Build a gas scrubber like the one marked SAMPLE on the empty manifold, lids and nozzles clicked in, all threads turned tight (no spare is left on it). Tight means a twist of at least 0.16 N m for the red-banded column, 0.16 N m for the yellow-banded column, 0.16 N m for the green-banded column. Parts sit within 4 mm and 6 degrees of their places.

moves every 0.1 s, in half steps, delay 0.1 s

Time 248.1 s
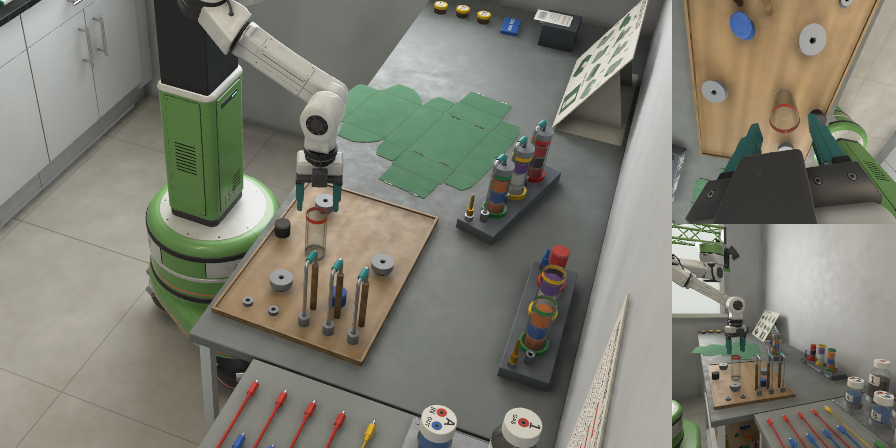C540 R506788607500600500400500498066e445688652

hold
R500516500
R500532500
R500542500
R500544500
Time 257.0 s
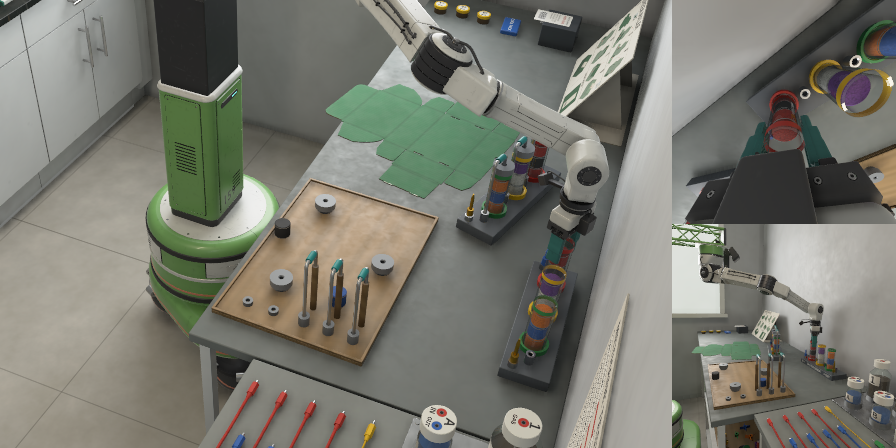C540 R635794584500600500421501438047e563702617

R498504498500530502500
hold
hold
R500500500500500500500
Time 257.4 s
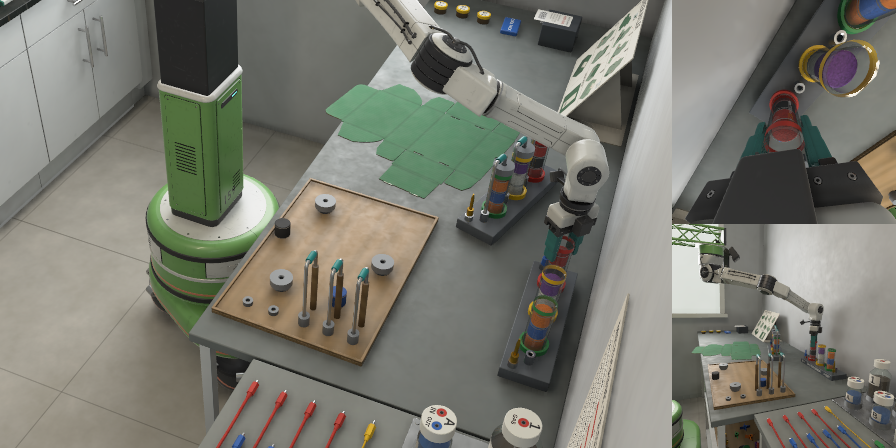C540 R635794584500600500410501457047e563702617

hold
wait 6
R500500500500500500510
hold
hold
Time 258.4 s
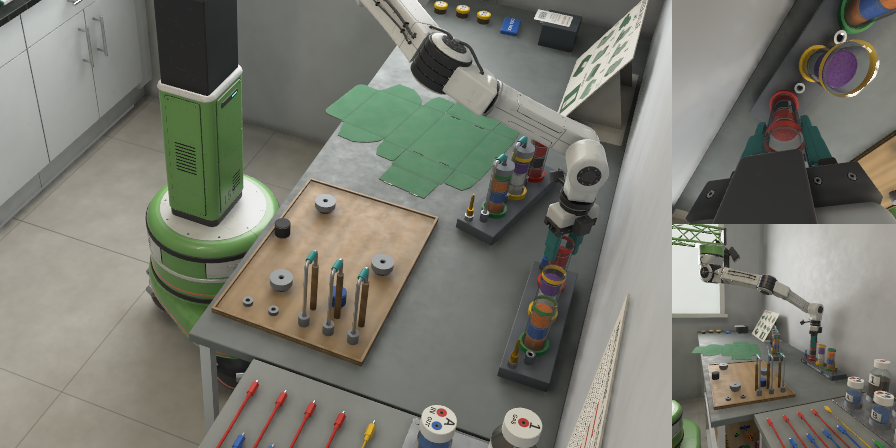C540 R635794584500600500410501457047e563702617

hold
hold
hold
hold
R498500500500474502500
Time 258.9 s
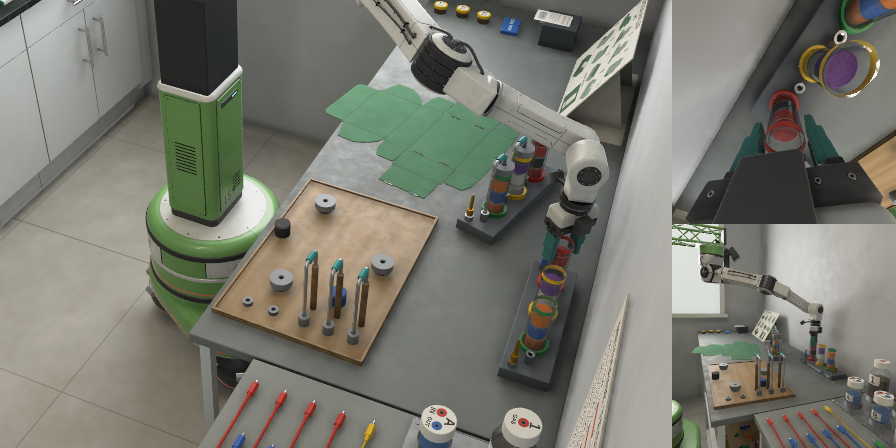C540 R635794583500600500410501457057e563702617

R498502500500432502500
R500502500500404500500e504504500
R500502500500396500500
R500500500500396500500
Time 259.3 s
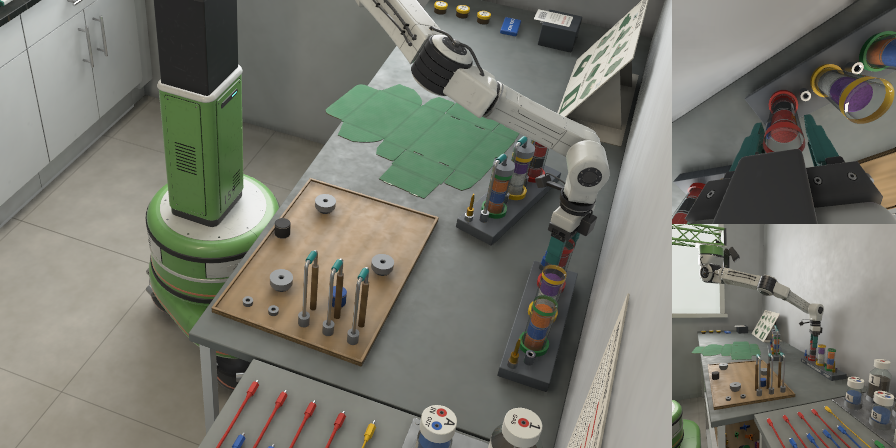C540 R635794583499600500442500419057e563703617

R500500500502396500500e502502502
R498500500502394500500
R500498500500394498500
R500500500500396498500e500502498
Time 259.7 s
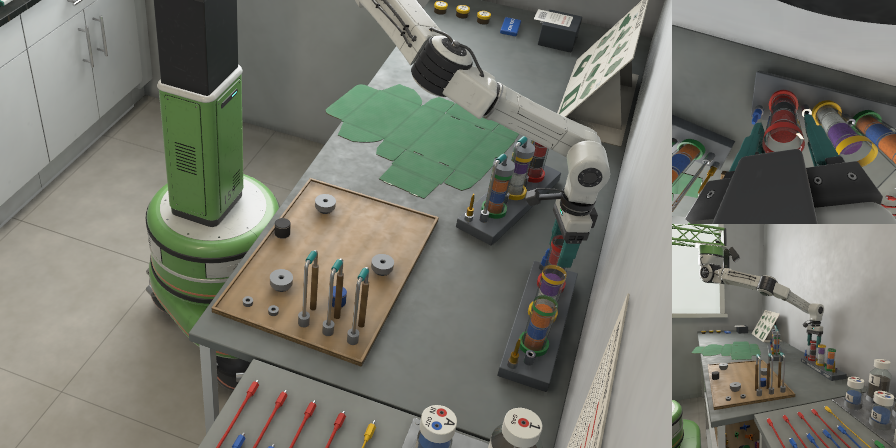C540 R635794583499600501514501401057e563704618

R500498500500396500500
R500498500500394500500
R498500500500394500500e500502500
R500500500500422500500
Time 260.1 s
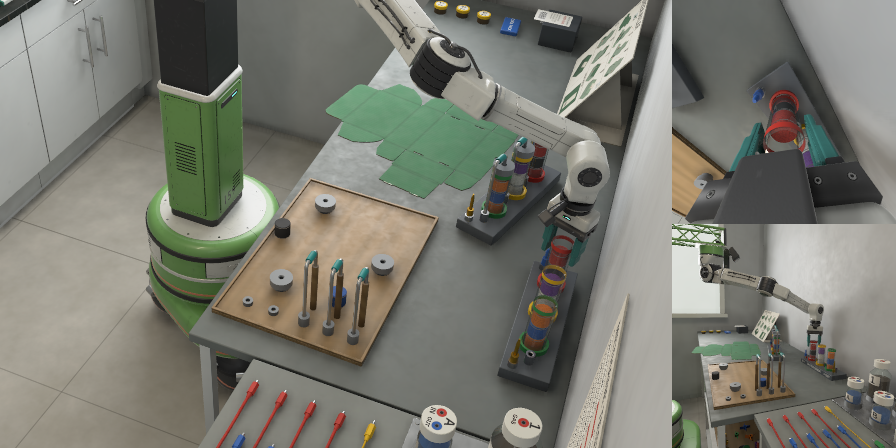C540 R635794583500600500579501438057e562705617

R502500502500462500500
R500500500
hold
R498498500500502500485
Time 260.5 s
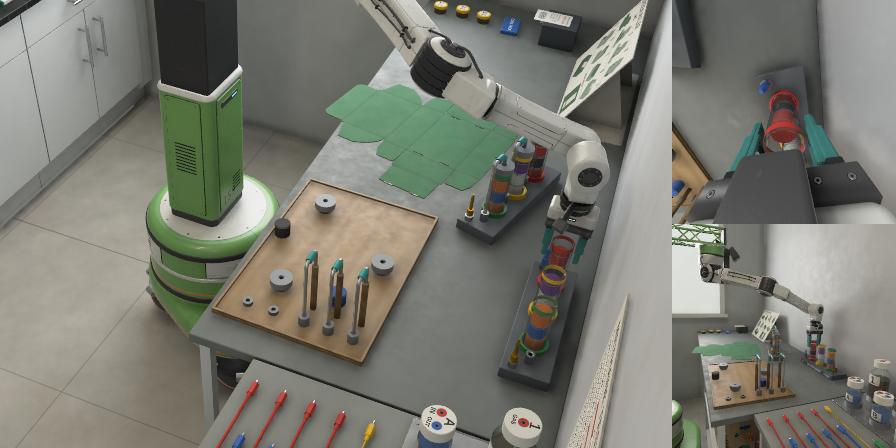C540 R635794583499600500592501461057e563705618

hold
hold
hold
hold
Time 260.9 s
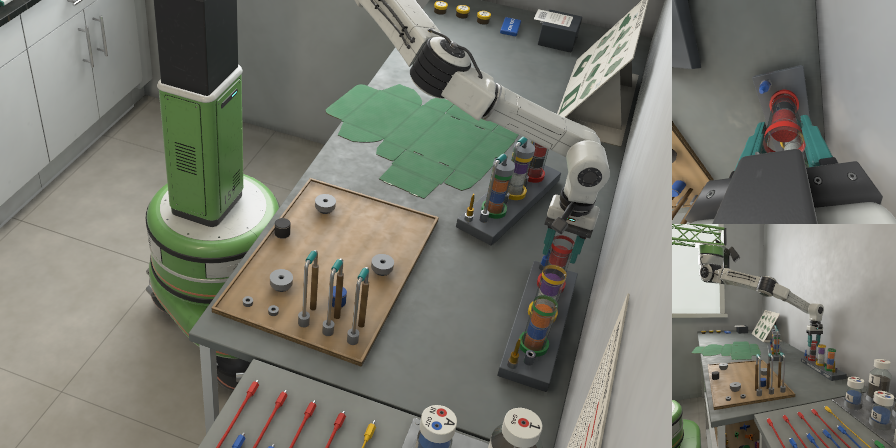C540 R635794583499600500592501460047e562705617

hold
hold
R500500500500530500500
R500500500500578500500e502496500
R500500500500610500500
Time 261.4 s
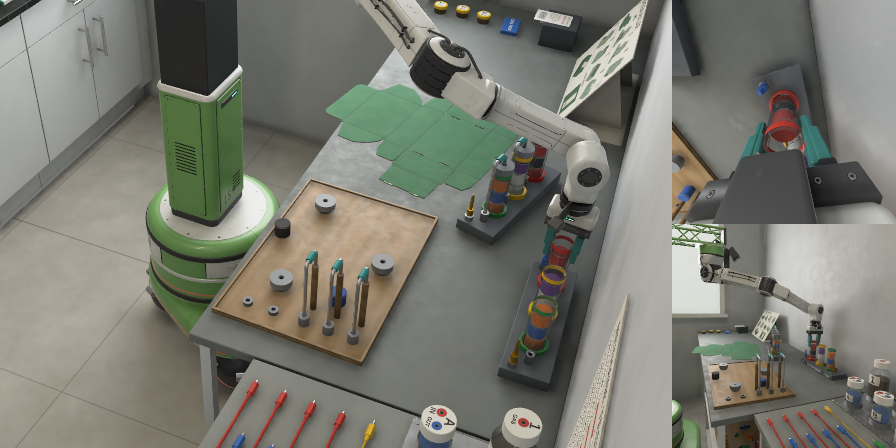C540 R635794583499600500585501447047e562705617

R500500500500618500500
R500500500500620500500e502494500
R500500500500620502500
R500500500500620502500
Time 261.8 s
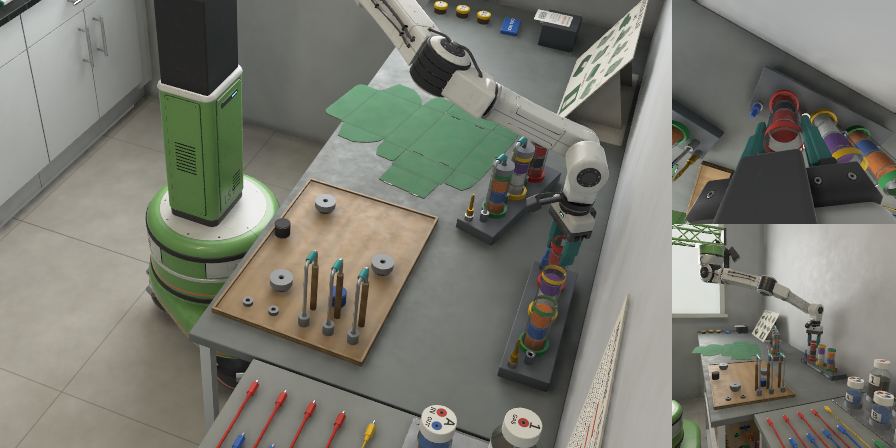C540 R635794583500600501515501401047e562704617

R500500500500622502500e502498502
R500500498498622502500
R500500498498620502500e504494502
R500500498498620500500
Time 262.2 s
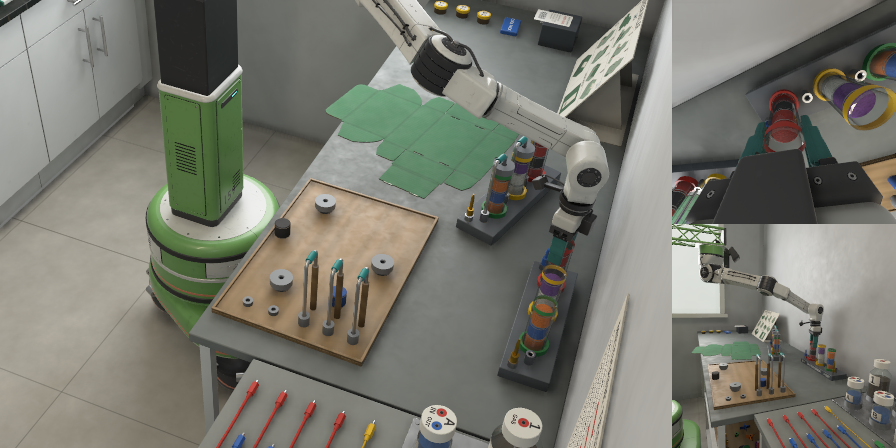C540 R635795584500600501434500425047e563704617

R500500498498622502500e506496502
R500500498498622502500
R500500498498620502500e506494502
R500500498500590502500
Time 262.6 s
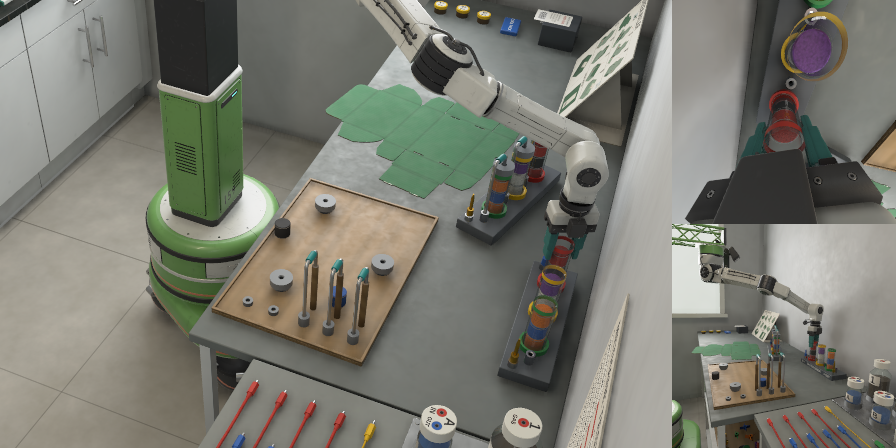C540 R635795584500600501400500503047e563703617

R498500498500544502500
hold
hold
R498500498500498502510
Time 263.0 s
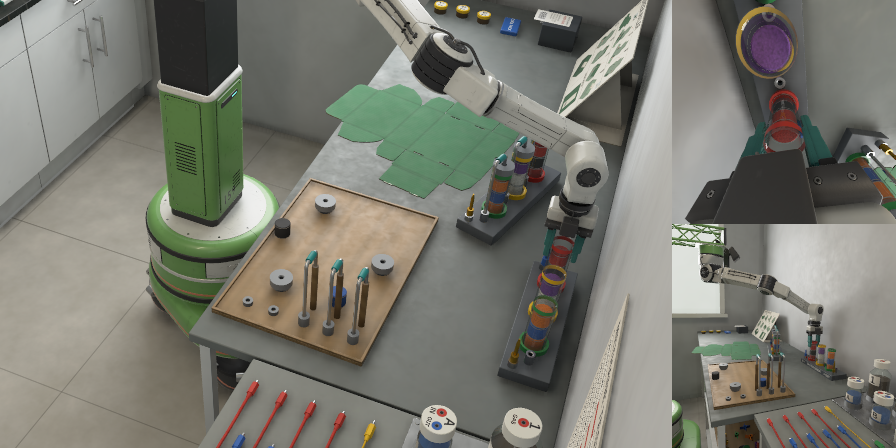C540 R635795584501600501406500533047e563702617

R498500498500498502509
hold
hold
hold
R500498502500470500500
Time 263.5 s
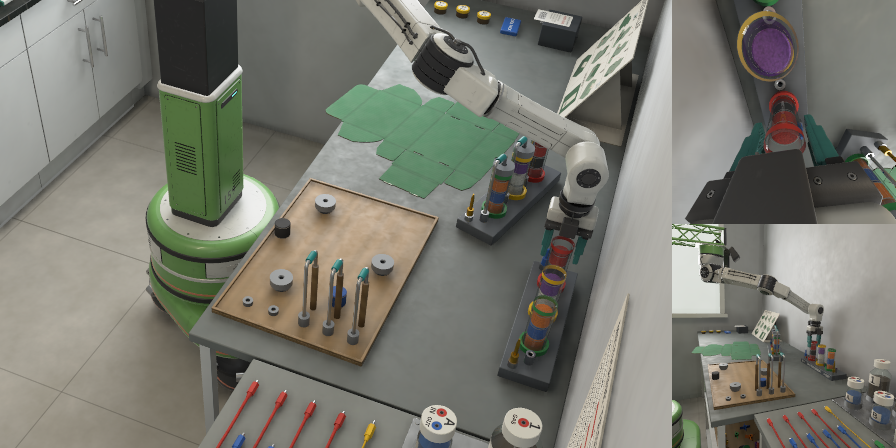C540 R635795583500600501406500533056e563703617

R500498500500422500500e502500500
R500500500500390500500
R500500500500380500500e502504500
R498500500500380500500
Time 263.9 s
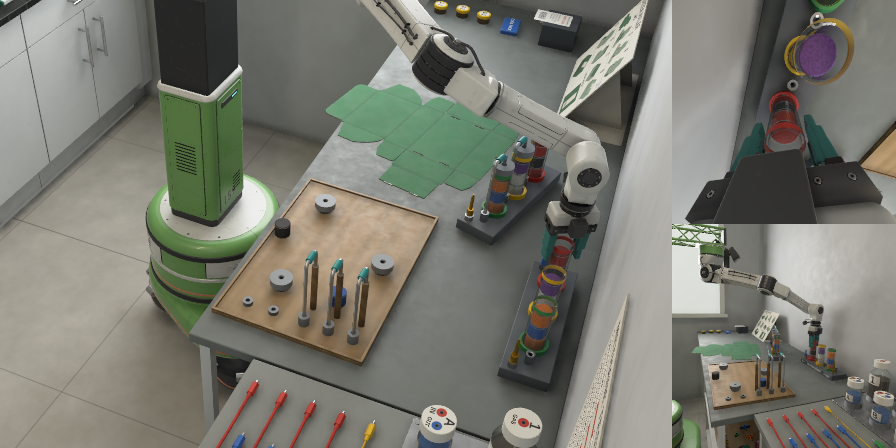C540 R635795583500600500403500476056e563703618

R500498500500378500500e500502500
R500500500502378500500
R500500500502380500500e502502502
R500500502500380498500
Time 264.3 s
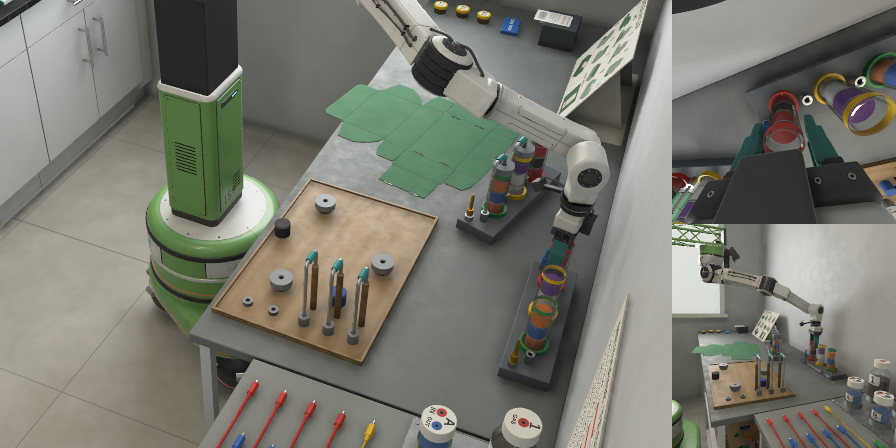C540 R635795583499600501457500410056e563704618

R500498500500378498500e500502498
R498498500500380500500
R500498500500380500500e502502500
R500500500500378500500
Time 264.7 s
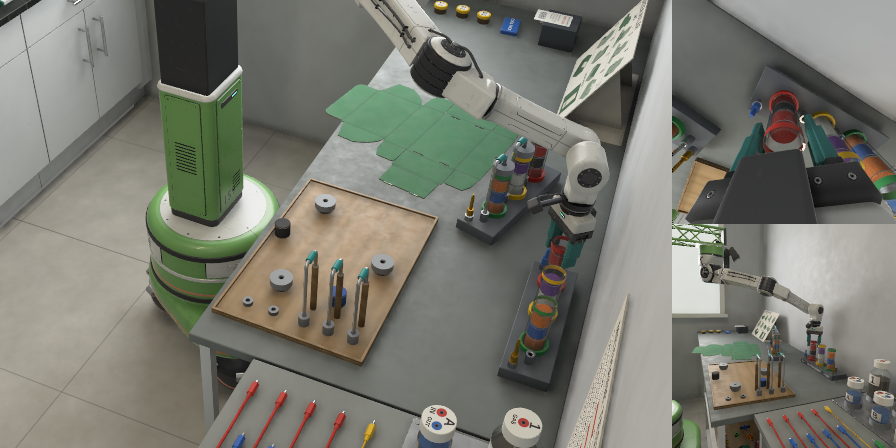C540 R635795583500600500542501409056e563705618

R500498500500380500500e500500500
R500498500500410500500
R500498500500456498500
hold
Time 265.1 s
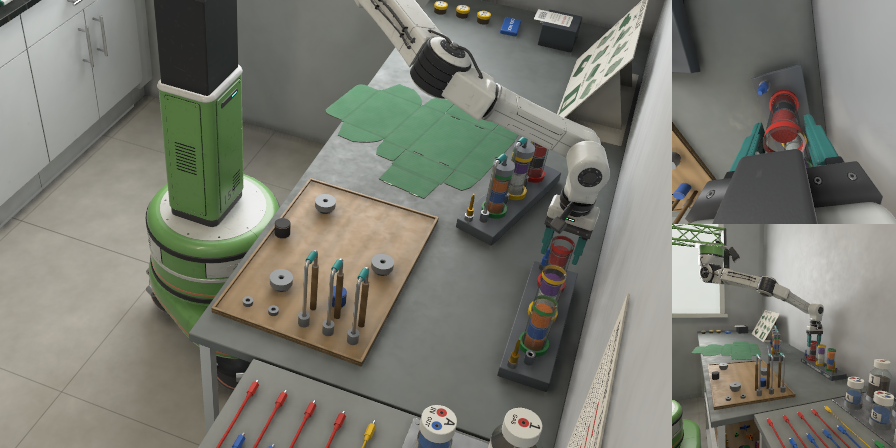C540 R635795583499600500592501460056e563705618

R498500500500500500500
R500500500500502500486
hold
R500500500500500500500
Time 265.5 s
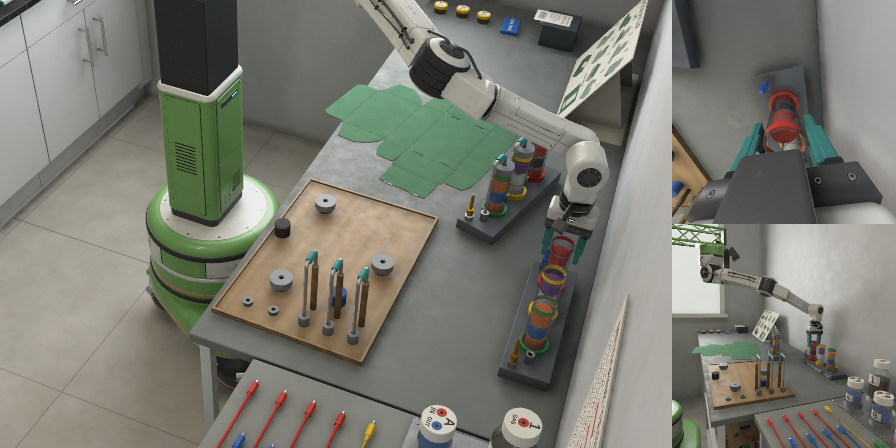C540 R635795583500600500592500461056e562705617

hold
hold
hold
hold
R500500500500530500500
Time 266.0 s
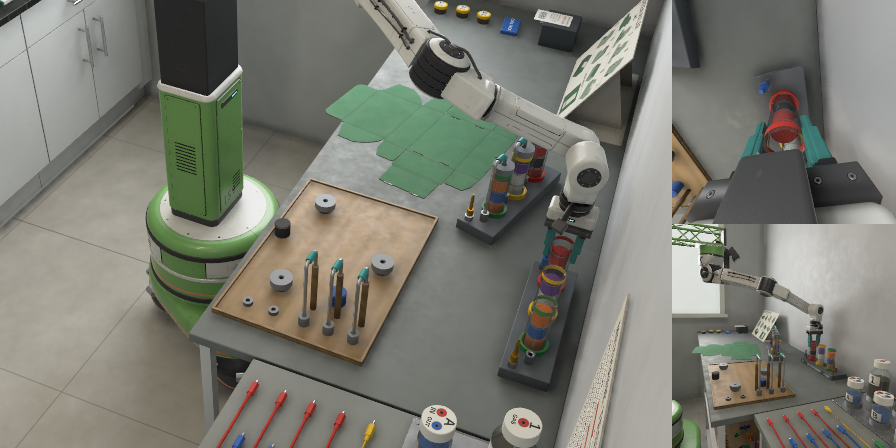C540 R635795583500600500592500461047e562705617

R500500500500578500500e504494500
R500500500500610500500
R500500500500618502500
R500500500500620502500e506500502
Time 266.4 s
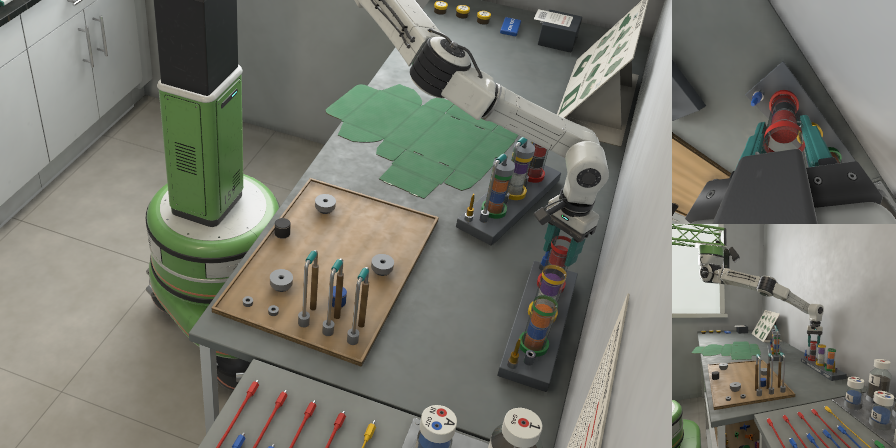C540 R635795583500600500556500417047e562705617

R500500500500622502500
R500500500500622502500e508496502
R500500500500620502500
R500500498500620502500e510498502
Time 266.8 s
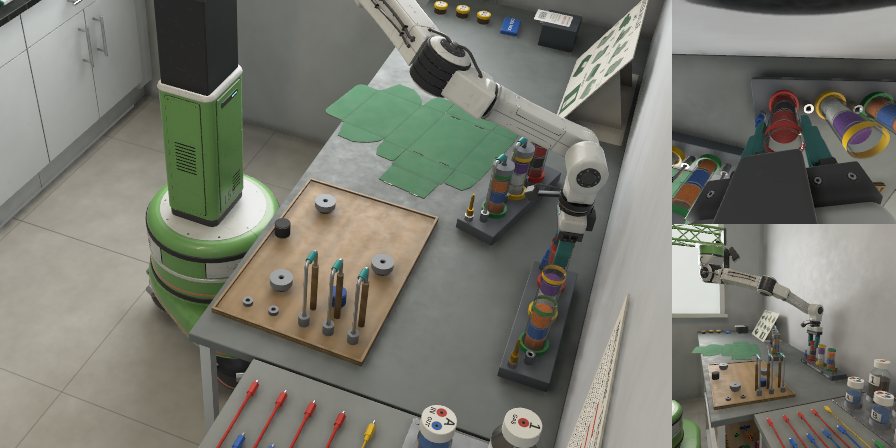C540 R635795584500600500472500404047e562704617

R500500498500620502500
R500500498500620502500e504494504
R500500498500622502500
R500500498500622502500e508496502
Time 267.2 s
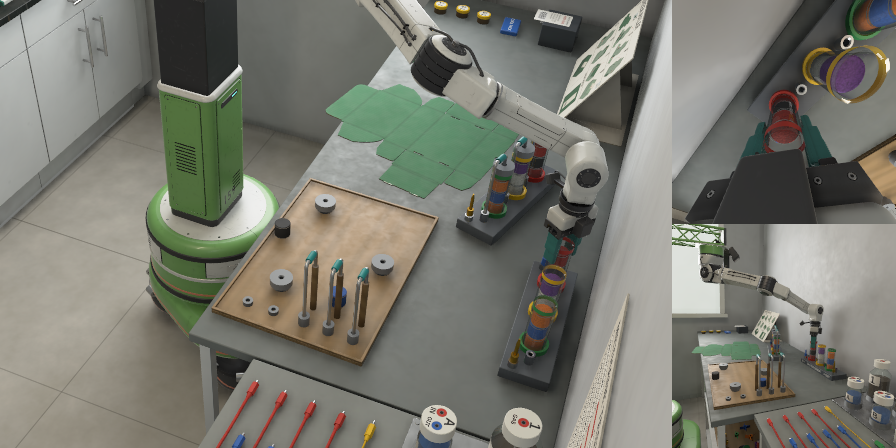C540 R635795584500600501409500459047e563704617

R500500498500620502500
R500500498500590502500
R498500498500544502500
hold
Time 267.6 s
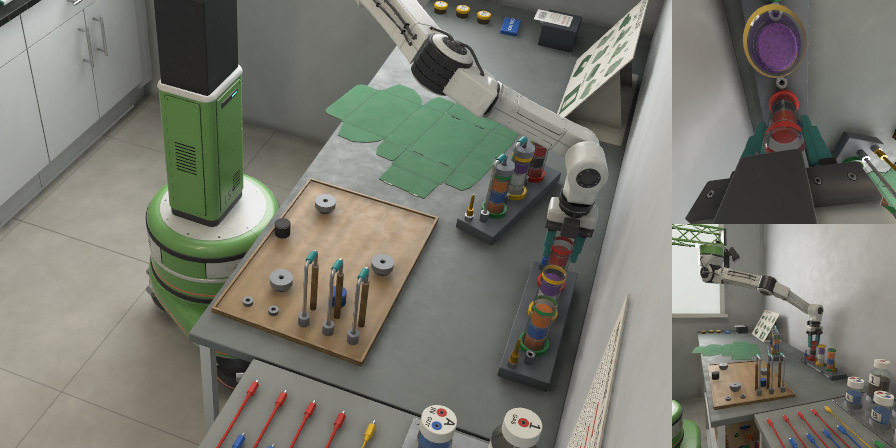C540 R635795584500600501405500530047e563703617

hold
R498498498500500502510
hold
hold
hold
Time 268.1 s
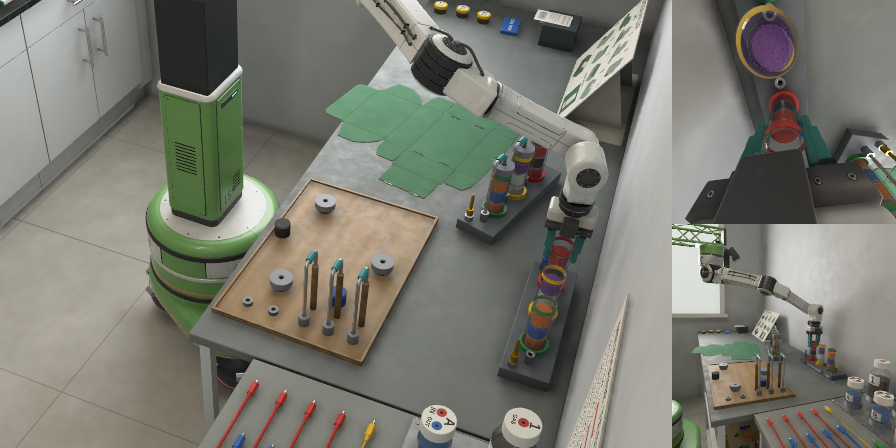C540 R635795584500600500405500533049e563703617

R500500500
R500500500500470500500e504494502
R500500500500426500500
R500500500500396500500
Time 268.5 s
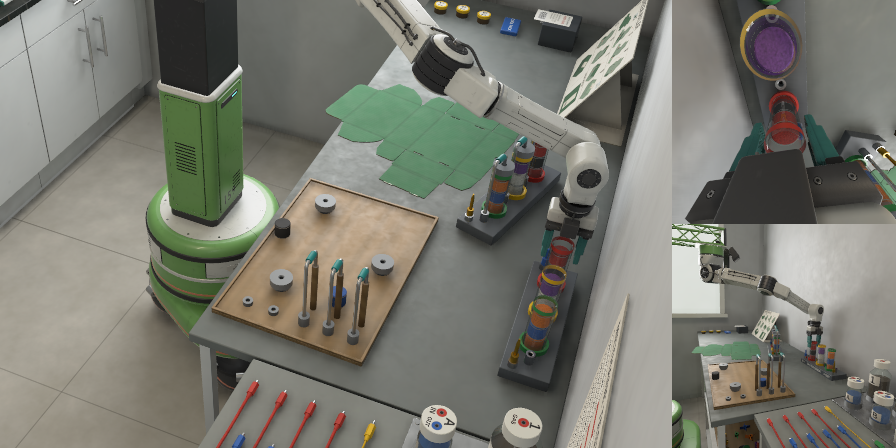C540 R635795583500600501403500525057e564703618

R500500502500388500500e496502500
R500498500500388500500
R500498500500386500500
R498500500502386500500e500506500
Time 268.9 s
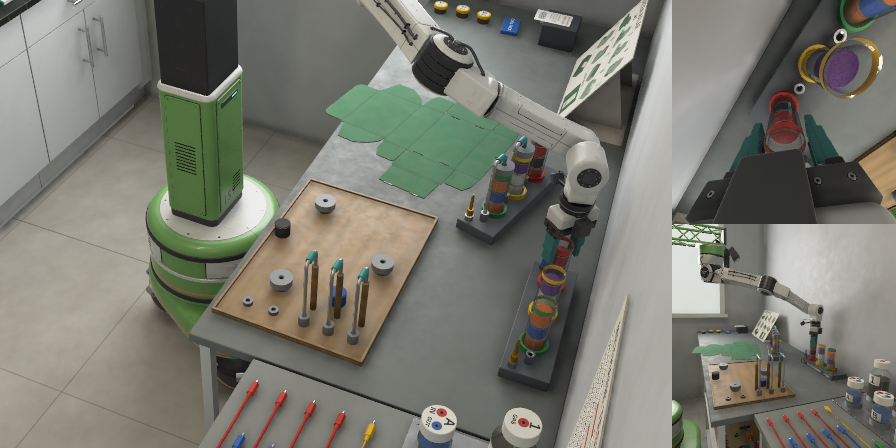C540 R635795583500600500414500450057e563703618

R498500500502386500500
R500498500500388500500e500498500
R500500500500388498500
R500498500500386498500e500498498
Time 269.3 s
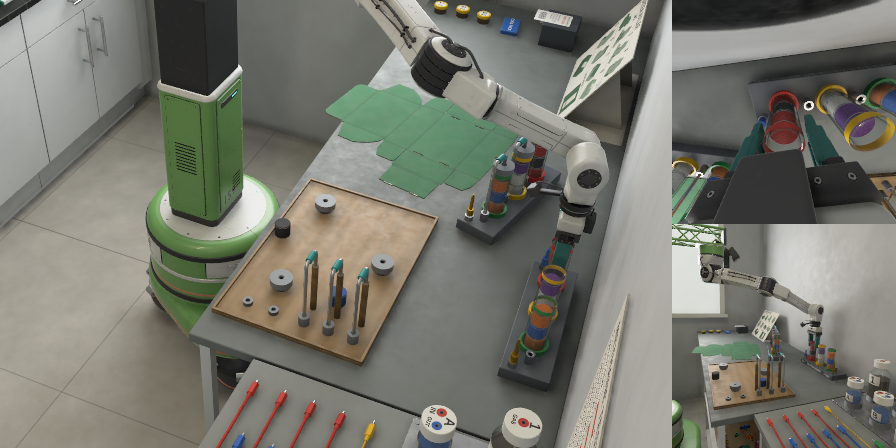C540 R635795583499600501478500402057e563705618

R498500500500386500500
R500498500500386500500
R500500500500386500500e502504500
R500498500500388500500
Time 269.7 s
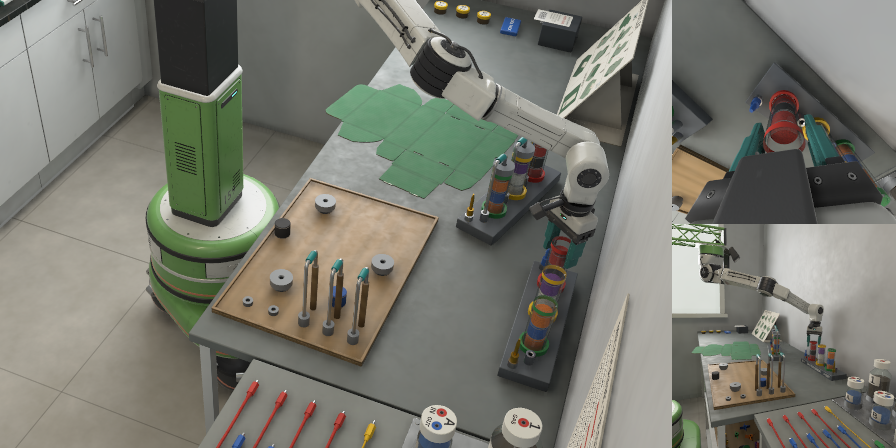C540 R635795583500600500557501418057e563705618

R500498500500388500500e500498500
R498500500502386500500
R500500500502386500500e502500502
R500500502500416498500
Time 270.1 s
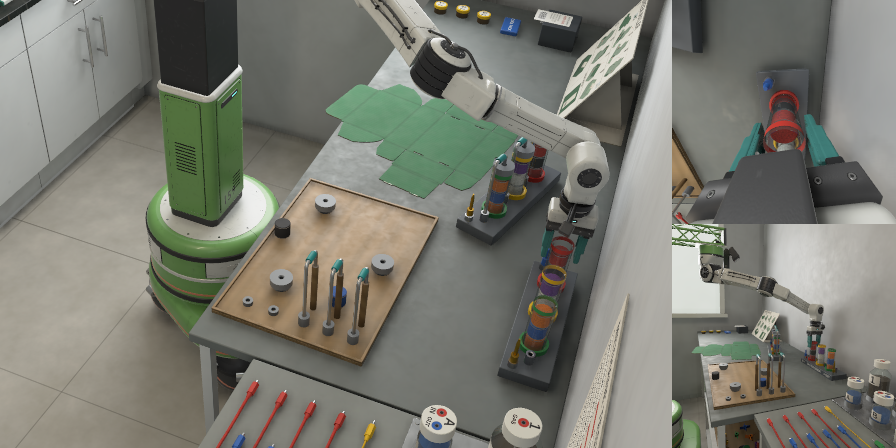C540 R635795583499600500599501486057e563705618

R500498500500460498500
R500500500500490500500
R500500500
R500500500500500500485
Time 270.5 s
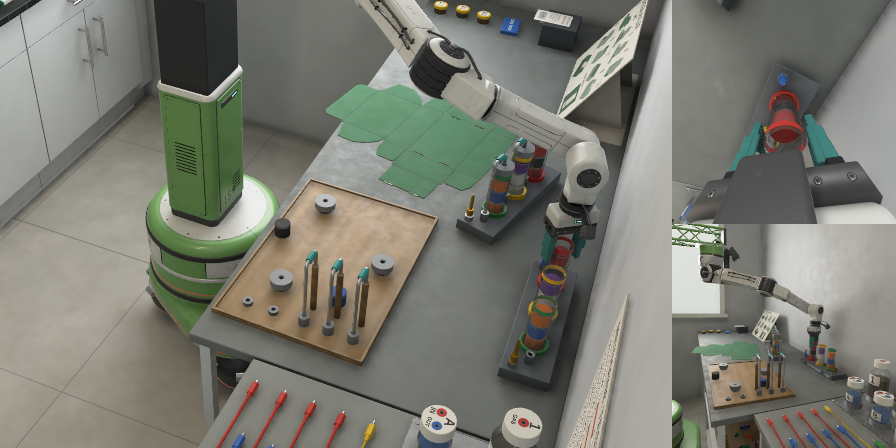C540 R635795583500600500597500524057e563705618

hold
hold
hold
hold
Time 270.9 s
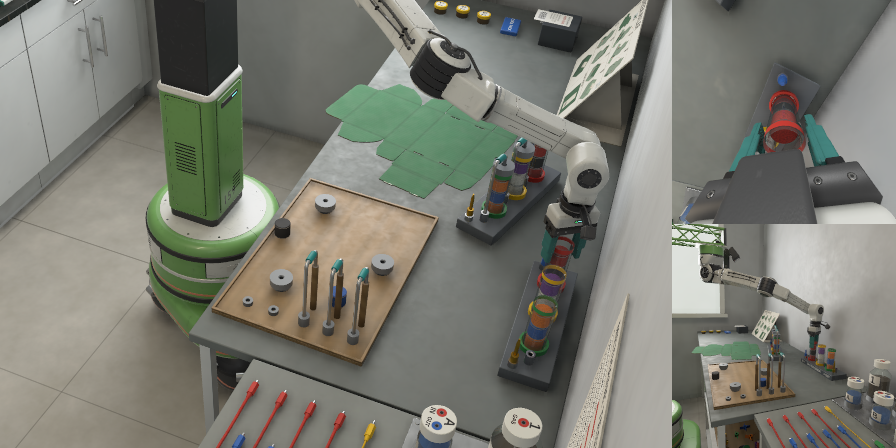C540 R635795583500600500597500525053e563706618

hold
hold
R498500502500532500500
R498500502500580500500e502496498
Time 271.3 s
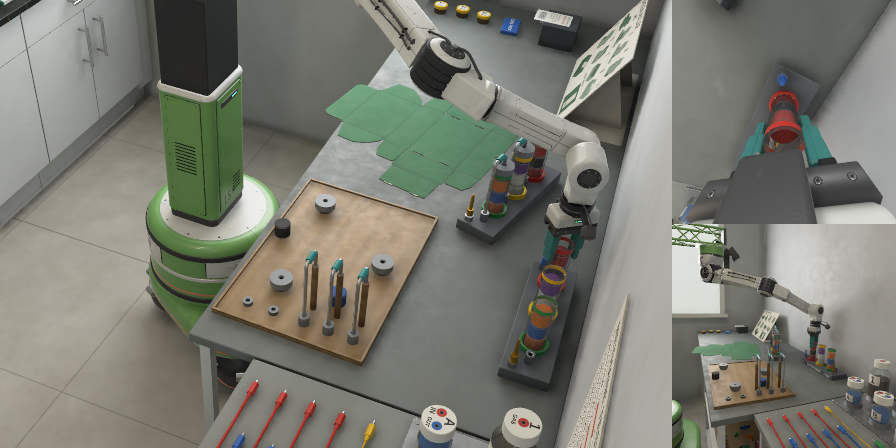C540 R635795583500600500597500522047e563706618

R500500500500612502500
R500500500500622502500
R500500502500622502500e500498502
R500500500500622502500
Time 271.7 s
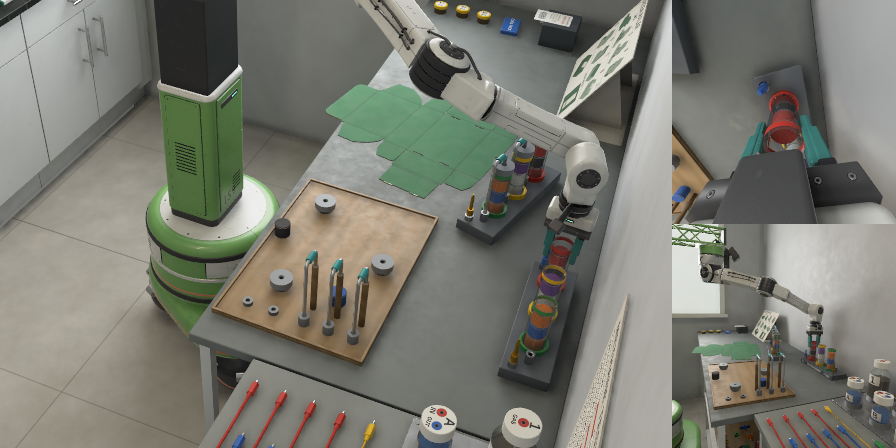C540 R635795583500600501584500446047e562706618

R500500500500622502500e506496502
R500500500500624502500
R500500500500624502500e510496500
R502500500500622502500
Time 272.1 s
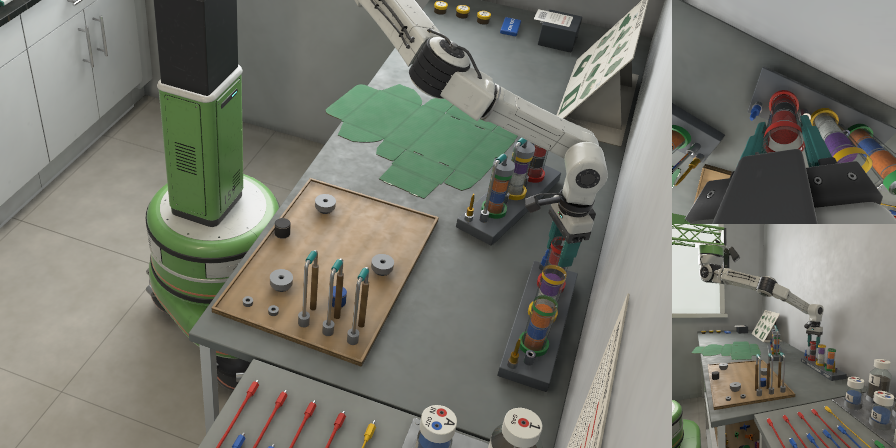C540 R635795583500600500511500401047e562705617

R502500500500622502500
R502500498500624502500e510498504
R502500498500616502500
R500500498500602502500
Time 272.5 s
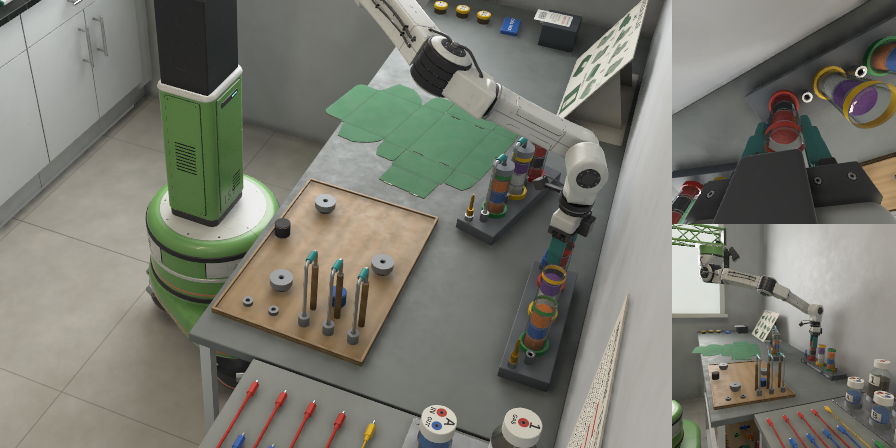C540 R635795584500600501430500429047e563704617

R500500498500588500500e504494500
R500500498498576502500
R500500498500564502500
R500500498500552502500
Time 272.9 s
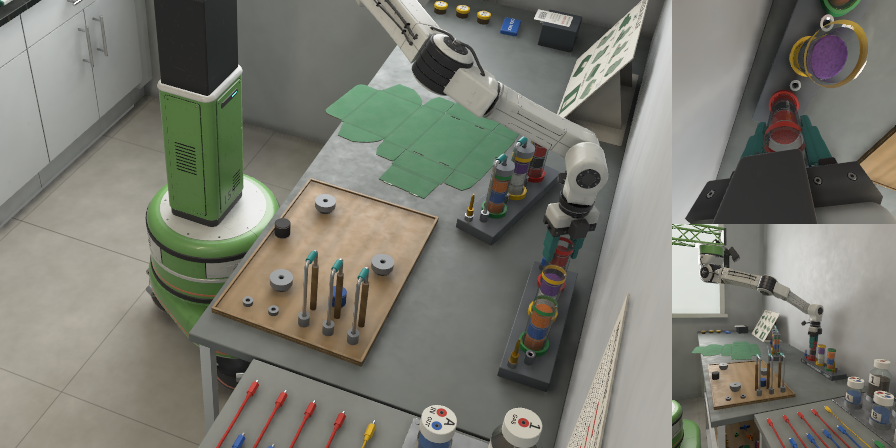C540 R635795584500600501402500482046e563703618

R500500496500536502500
R500500496500518502500
hold
hold
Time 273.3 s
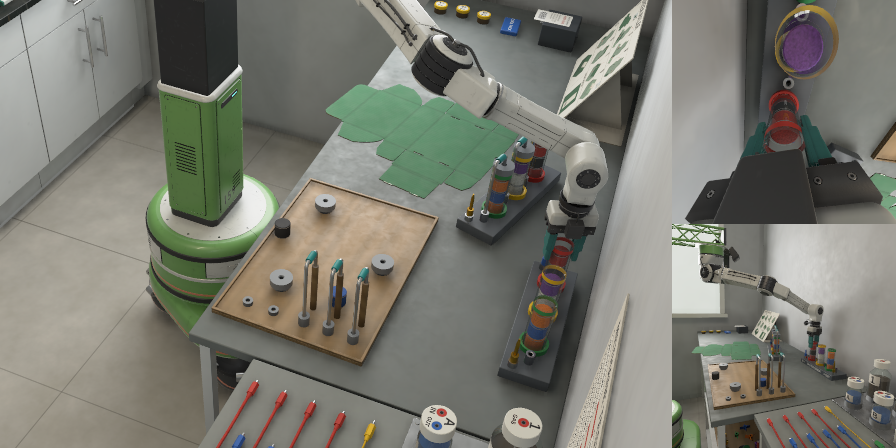C540 R635795584500600501400500503046e563704618

R500500500500500500500
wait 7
R500500500500500500520
hold
hold
hold
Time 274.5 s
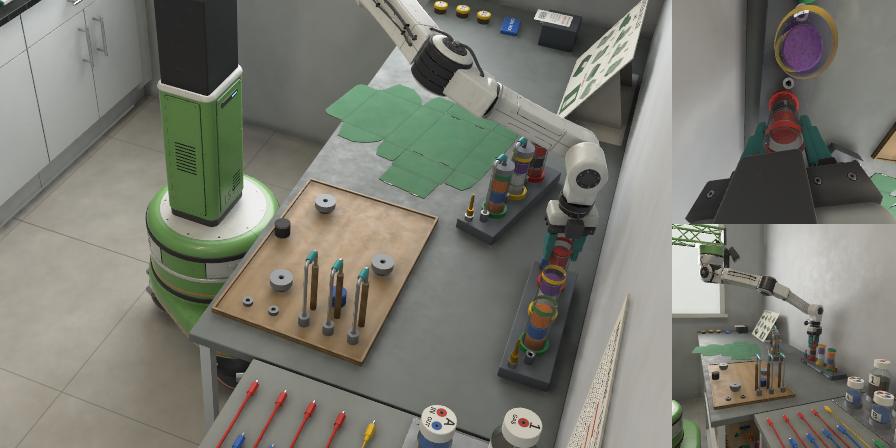C540 R635795584500600501400500503046e563704618

hold
hold
hold
hold
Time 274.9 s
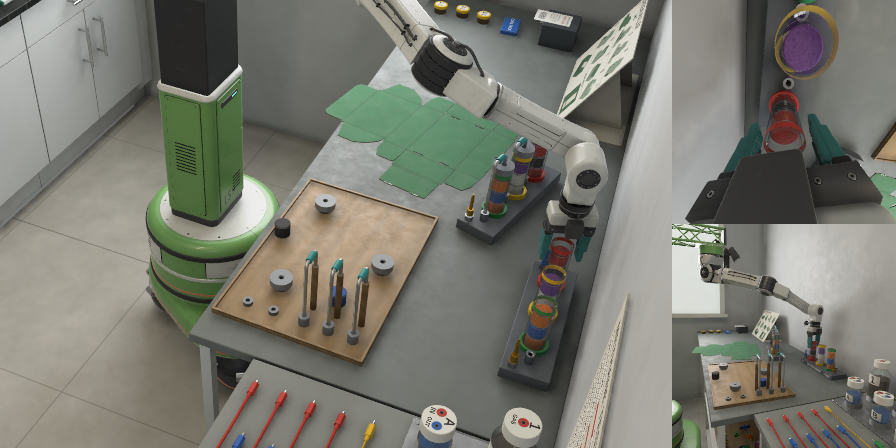C540 R635796584500600501400500503066e563704618

R500498500
R498482500
R498460498
R486438498
R470424501500500502500e453440476
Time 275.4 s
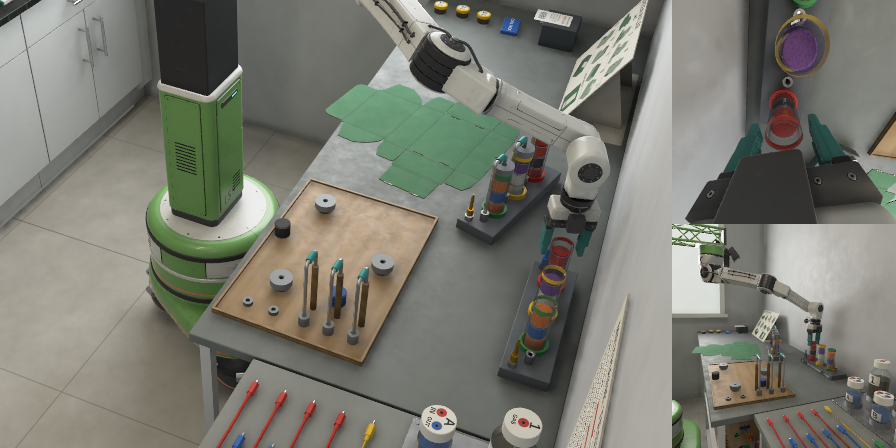C540 R635790584500600501400500503066e562701617

R434434508500498502500e421434467
R401460515500496500500e389444464
R377484516500496500500e375462470
R373494518500494500500
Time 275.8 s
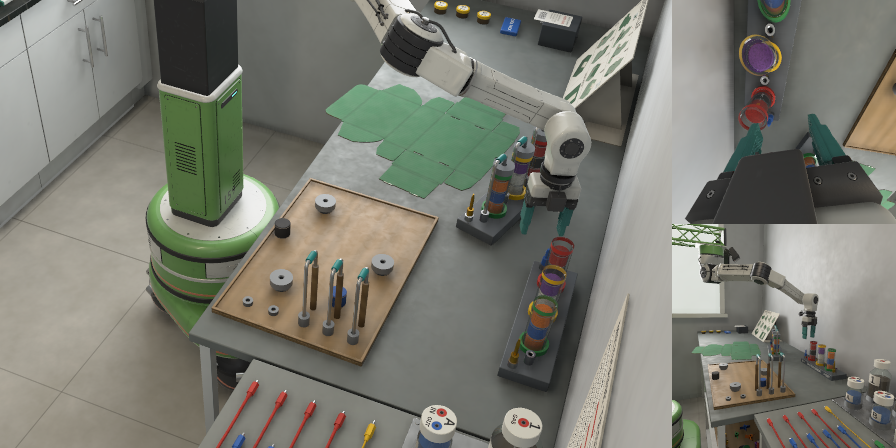C540 R619779585500600500400500501066e546689610

R373506518502494500500e382478490
R373516518502494500500e390482498
R375520516502492500500e390484506
R377528516500492500500e398496511
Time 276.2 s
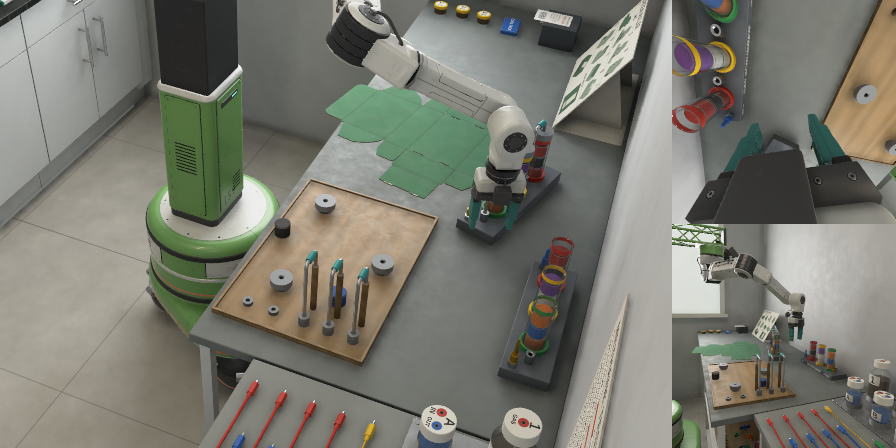C540 R593780589500600500400500496066e520684608

R379538516500494502500e399504517
R383544516500494500500e407510521
R385552516502494500500e409514525
R387554514500494500500e419518527
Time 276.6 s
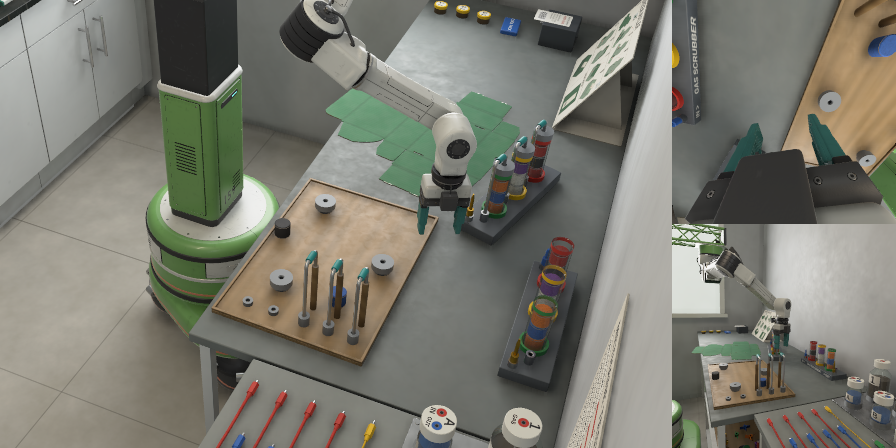C540 R567789592500600500400500491066e499684611

R397564515
R410568513500496500500e429558534
R434566510e445566530
R460558505e465568525
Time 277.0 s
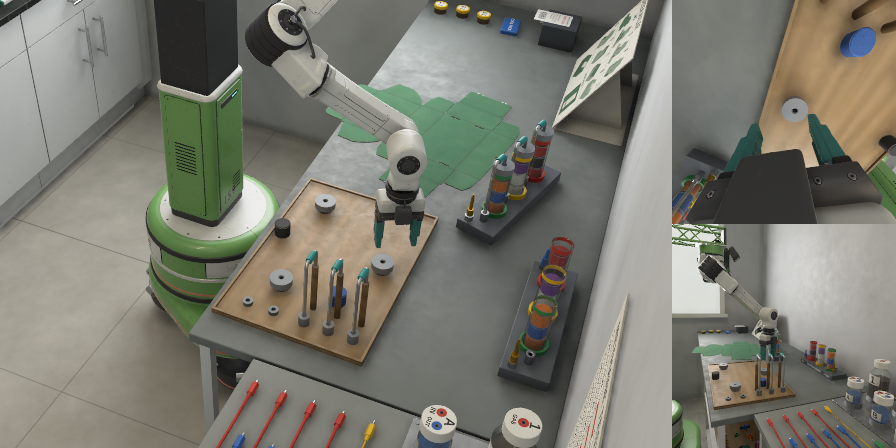C540 R547802595500600500401500488066e482691617

R484540501e481554517
R494522500e490536512
R500512500e496520506
R500508500e500512502
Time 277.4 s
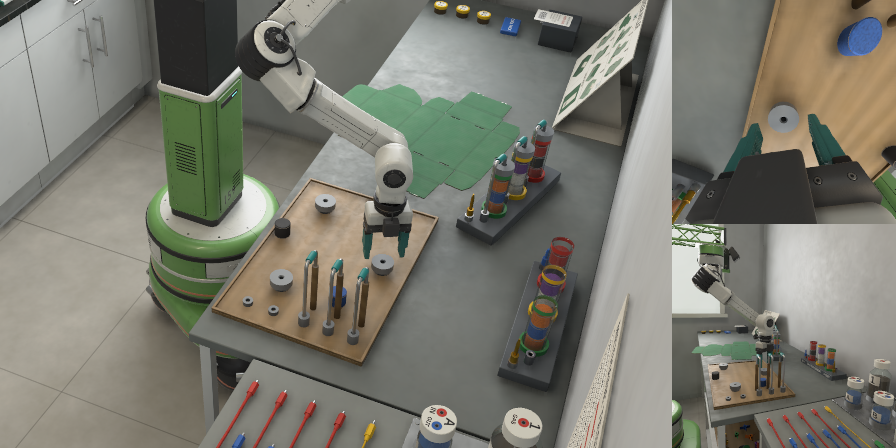C540 R543810595500600500401500488066e477702622

Re502506500
hold
hold
R500518502
R500536502
